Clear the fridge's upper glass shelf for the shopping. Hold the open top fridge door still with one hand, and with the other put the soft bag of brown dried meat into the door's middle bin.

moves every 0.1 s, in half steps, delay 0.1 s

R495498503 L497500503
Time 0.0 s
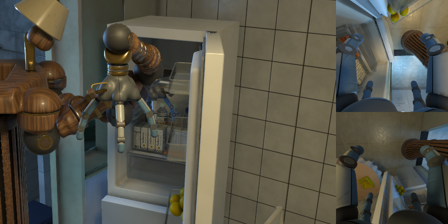C517 R472615565500600500481500598196t500390679i609500679m500609679r391500679e489586658 L492666762500600500519500402195t500610679i610500679m500390679r390500679e462631670

R479488493503498505500t500506500i494500500m500494500r506500500 L498496508503500499500
R452470479510494516500t500512500i489500500m500489500r511500500 L498492512506500495500e495486496
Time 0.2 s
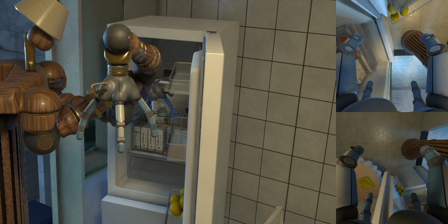C517 R472614565499600500481499598196t500391679i609500679m500609679r391500679e489586658 L492666763500600500519500402195t500610679i610500679m500390679r390500679e462631670

R430456463514490523500t500511500i489500500m500489500r511500500 L499490516508500494500e492478493
R416450455516488528500t500508500i489500500m500489500r511500500e496462427 L497486518511498493500e492484493
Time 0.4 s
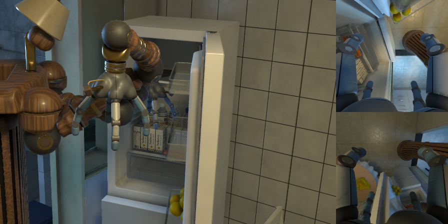C517 R466610562492600505478494597181t500400679i600500679m500600679r400500679e488582654 L493666765502600502519502402195t500610679i610500679m500390679r390500679e461630669

R411450455517488533500t500505500i489500500m500489500r511500500e514490414 L497486522513498492500e490484491
R414450460514490534500t500505500i489500500m500489500r511500500e533520408 L502486526515498492500e485474489
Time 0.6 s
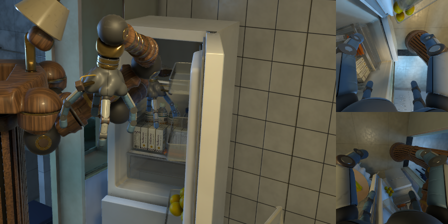C517 R456605557481598510475485596170t500405679i594500679m500594679r406500679e487577646 L493664767505600507520506402195t500610679i610500679m500390679r390500679e460628668

R421454471511494537500t500506500i496500500m500496500r504500500e539540416 L506486529517498493500e487482489
R428458484506498540500t500507500i496500500m500496500r504500500e542556427 L506486533518498491500
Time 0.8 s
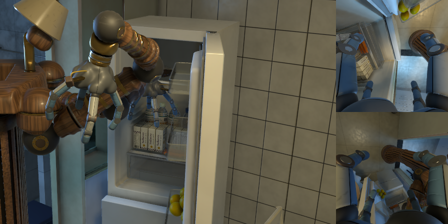C517 R446599552468594515474477594160t500408679i587500679m500587679r413500679e490578635 L493663769507599512521511403195t500610679i610500679m500390679r390500679e458624667

R434464496502504540500t500499500i495500500m500495500r505500500e537558449 L505486537518498489500
R440472504498508539500t500508501i480500500m500480500r520500500e530552472 L503486537518498491500
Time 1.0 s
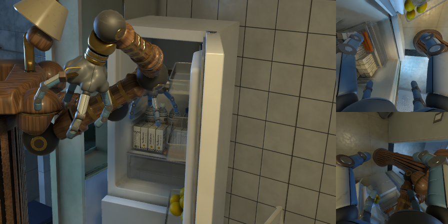C517 R437594550452586517480470593154t500412679i585500679m500585679r415500679e495585625 L495661774512597521522518404195t500610679i610500679m500390679r390500679e457625666

R443478509494508538500t500502500i500500499m500500499r500500499e529554486 L500486534518500491500
R444480512492510539500t500507500i497500500m500497500r503500500e530558493 L499484531518500489500
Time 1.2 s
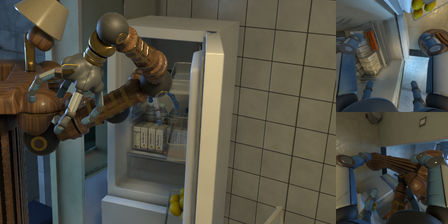C517 R432592551443581517485469594141t500415680i576500679m500576679r424500679e496587624 L496660777514596525523521405195t500610679i610500679m500390679r390500679e457626666

R448482513492512539500t500500499i509500500m500509500r491500500e530562493 L501482530518498489500
R450482512490510539500i506500500m500506500r494500500e528566490 L503484530518498491500e508542502
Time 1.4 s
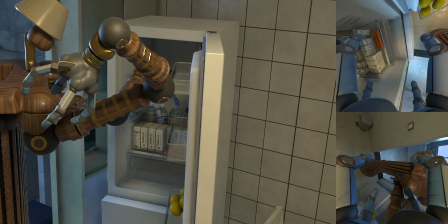C517 R425589552431570518496471596143t500417679i580500679m500580679r420500679e500595622 L496657781519593533525528407195t500610679i610500679m500390679r390500679e457630665

R453484510490510539500 L503484530518498491500e511552506
R455484511492512537500t500499500 L502484532518498491500
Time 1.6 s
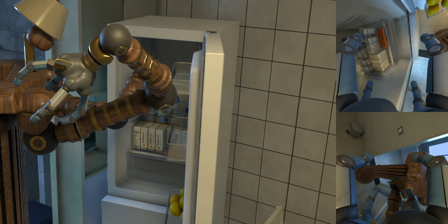C517 R421587553425563518501474596148t500416679i584500679m500583679r417500679e502598622 L497656783521590538526532409195t500610679i610500679m500390679r390500679e458632665

R460484515492512537500 L500482534516498490500
R465486516494512538500 L496478532516498488500
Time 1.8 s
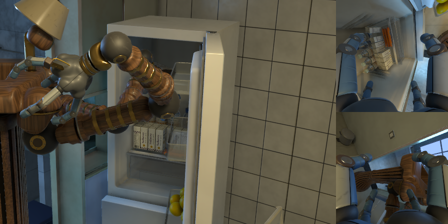C517 R416585554418553521509477597150t500416679i585500679m500584679r416500679e504604619 L498654787523587543528537411195t500610679i610500679m500390679r390500679e458637666

R479490521496514539500 L496476532518498489500
R493492521497518537500 L496474532518498491500
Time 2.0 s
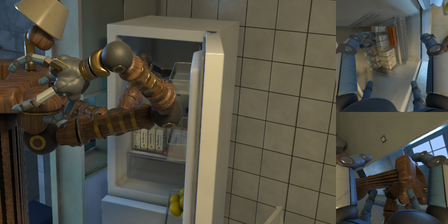C517 R413583555412541524517481597150t500415679i585500679m500585679r415500679e506612617 L498651791527583549530541414195t500610679i610500679m500390679r390500679e459639666

R512496523499520535500 L496472532518498491500
R528498525502520532500 L494472532518498491500
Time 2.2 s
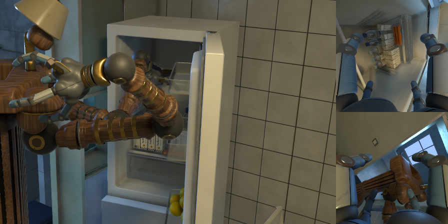C517 R413582558409529530526485595150t500415679i585500679m500585679r415500679e508621614 L498648794529579554532545417195t500610679i610500679m500390679r390500679e459641666

R543502528503522530500 L494472534518496489500
R555504532503526530500 L491468535518496489500e504520508
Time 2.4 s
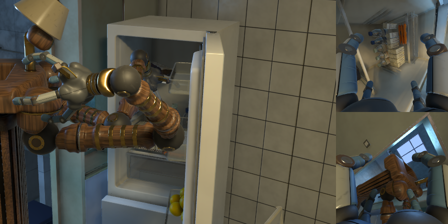C517 R419582561409515539538488592150t500415679i585500679m500585679r415500679e509635610 L498644798532572561536550421195t500610679i610500679m500390679r390500679e460645668

R568506536506528529500 L489466534518498491500e505518506
R580508538507530525500 L487464534518498491500e505518506
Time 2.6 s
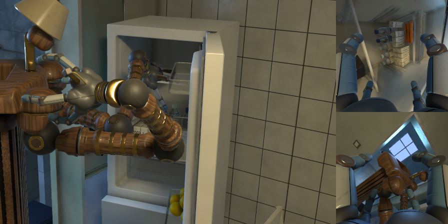C517 R425582564411507546545491589150t500415679i585500679m500585679r415500679e509640609 L497641801533569565538553424195t500610679i610500679m500390679r390500679e460645668

R589508538507530523500 L487462534518496489500
R590510539507530523500 L487462534518496491500
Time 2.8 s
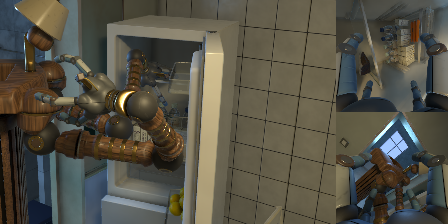C517 R438583569418495557558494582150t500415679i585500679m500585679r415500679e509653608 L496636806535561571542557429195t500610679i610500679m500390679r390500679e461647669

R592512540507532523500e491560495 L487462536518498491500
R592512540507532523500e484574484 L487460536518498491500
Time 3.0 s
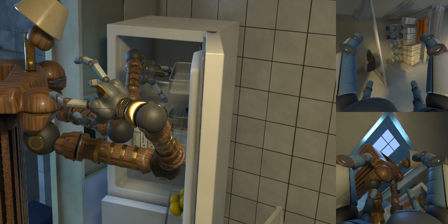C517 R446584573424488564564497577150t500415679i585500679m500585679r415500679e508656607 L495633808536557574543560433195t500610679i610500679m500390679r390500679e462648670

R592510541507532523500e470602461 L485460535518496491500
R592510540507532525500e457616444 L485458533518496489500
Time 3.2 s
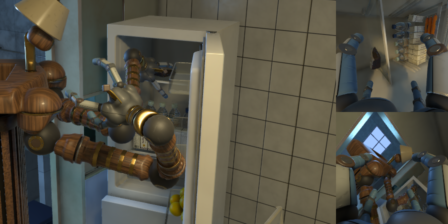C517 R457585577433479571573501569150t500415679i585500679m500585679r415500679e507664607 L495628812537551577546562437195t500610679i610500679m500390679r390500679e463649672

R593512538507532525500e449612442 L485458535518496489500
R592516540505532525500e443604442 L487460536518498491500
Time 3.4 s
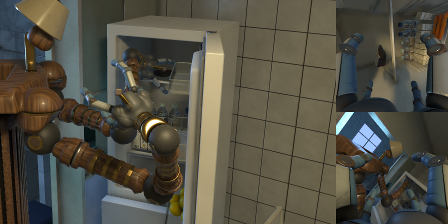C517 R468586581443471577579507560150t500415679i585500679m500585679r415500679e502676601 L493623816538544581550564442195t500610679i610500679m500390679r390500679e465651674

R594520542501532523500e450582459 L489466543516498490500
R595522545499530525500e455566469 L489470549516498490500
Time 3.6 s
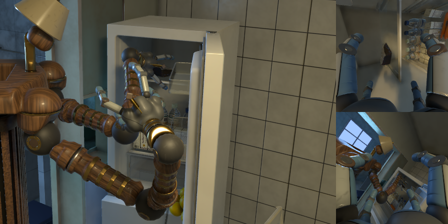C517 R479588585455466583585513551150t500415679i585500679m500585679r415500679e496688595 L493618820539538584552566446195t500610679i610500679m500390679r390500679e466651676

R594526546494528525500e462554475 L491474554513498493500
R593532546490526524500e468544482 L495480555511500493500
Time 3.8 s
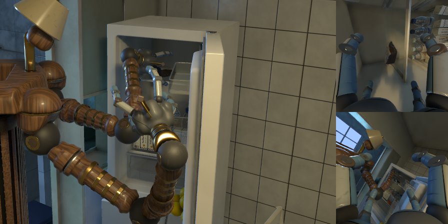C517 R490590590467463587588522542150t500415679i585500679m500585679r415500679e492695592 L492615825539532586555567450195t500610679i610500679m500390679r390500679e469652680

R589536543488522524500e467536473 L499484556510502495500
R588542540484520524500e472526475 L497488556509500497500
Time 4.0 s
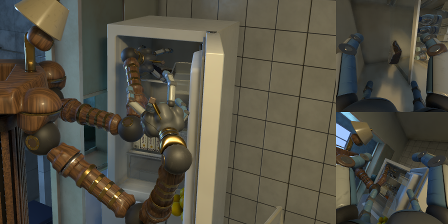C517 R501594595478464591589531534150t500415679i585500679m500585679r415500679e488699590 L492613831540528587556568452195t500610679i610500679m500390679r390500679e472652685

R584546539480518525500e474518469 L498492552508500496500
R582550538478516524500e475512461 L501496551505502497500
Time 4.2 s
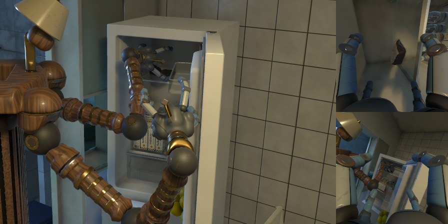C517 R512600599487468594587541526150t500415679i585500679m500585679r415500679e485703587 L492612837540525588557569455195t500610679i610500679m500390679r390500679e474652690

R582552538476514524500e475504454 L501498549503502497500
R582552540473512525500e483494459 L500498546503502497500
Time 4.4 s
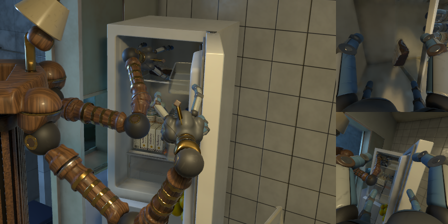C517 R524607604496477597583553516150t500415679i585500679m500585679r415500679e481705581 L493611844541523588557569455195t500610679i610500679m500390679r390500679e478652697

R578552539474512523500e488488458 L499500542503502499500
R572548537474510521500e495484469 L501500536503502499500
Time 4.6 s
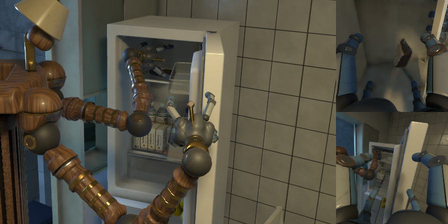C517 R531612607500484599579560510150t500415679i585500679m500585679r415500679e480704579 L494611847541522588558569456195t500610679i610500679m500390679r390500679e479652699

R559540531478510518500e498482472 L499498531503502499500
R548530528483508514500e495482469 L496500526
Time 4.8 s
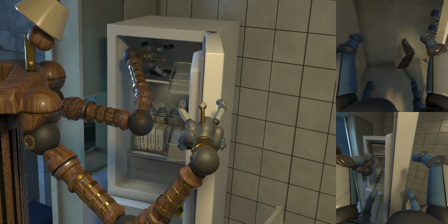C517 R539618611504493600574567502150t500415679i585500679m500585679r415500679e479703576 L494611851542521588557569456195t500610679i610500679m500390679r390500679e480652703

R528518517489506509500 L495500517
R508504509 L496498507
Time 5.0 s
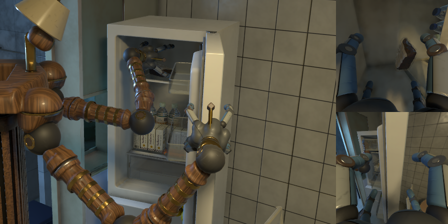C517 R545622613506499600571571496150t500415679i585500679m500585679r415500679e478701572 L494611853542521588557569456195t500610679i610500679m500390679r390500679e481652706

hold
hold
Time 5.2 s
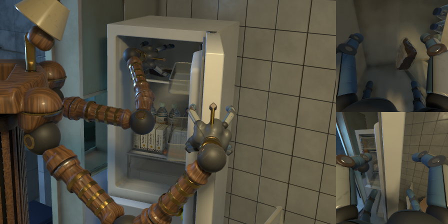C517 R545622613507500600570571495150t500415679i585500679m500585679r415500679e478701571 L494611853542521588557569456195t500610679i610500679m500390679r390500679e481652706

hold
hold
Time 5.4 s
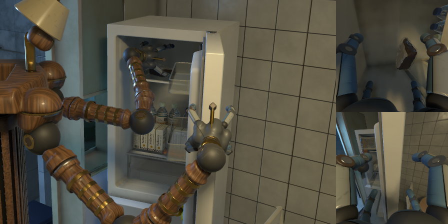C517 R545622613507500600571571495150t500415679i585500679m500585679r415500679e478701571 L494611853542521588557569456195t500610679i610500679m500390679r390500679e481652706

hold
R494496506 L494500506
R491494508 L492500506
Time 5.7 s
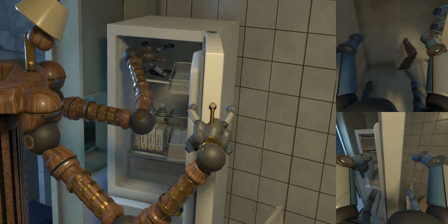C517 R545622613507500600571571495150t500415679i585500679m500585679r415500679e478701571 L494611853542521588557569456195t500610679i610500679m500390679r390500679e481652707

hold
L494500505
